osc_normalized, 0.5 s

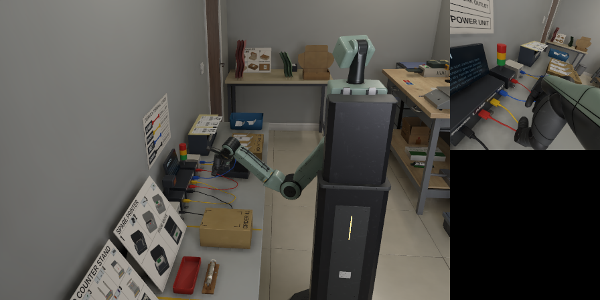R 304 625 117, -4 37 -93, 99 10 0, 14, tips 22 33 128, 23 80 131, 8 53 89, -13 48 80. Base. Camera -1513 277 1059, 90 14 -40, 14 -99 -3

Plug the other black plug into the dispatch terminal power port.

done
